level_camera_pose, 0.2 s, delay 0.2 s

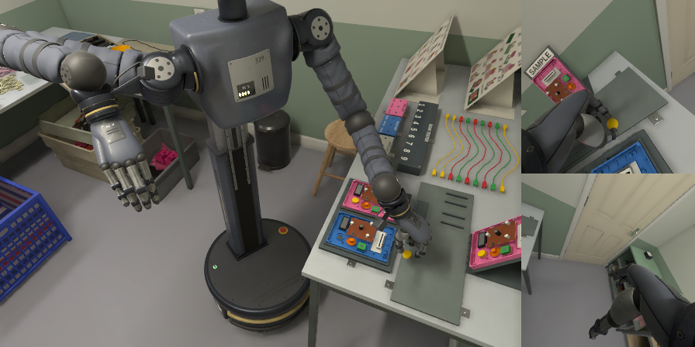R -266 475 503, 0 100 0, 51 0 -86, 96, tips 15 -12 123, 21 106 124, 4 106 125, -13 107 122, -28 104 102. L 347 871 581, -3 100 1, -87 -4 50, 9, tips 15 -30 124, 16 -64 126, 7 -44 70, -10 -41 62, -21 -40 56. Base. Camera 1740, -5 68 73, 100 7 0
R433619376500600500551500414096t500500500i500500500m500500500r500500500l500500500 L587718395497600501413496550009t500500500i500500500m500500500r500500500l500500500 B500500500

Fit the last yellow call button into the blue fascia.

L565716409490599504419489558000t500495499i500504499
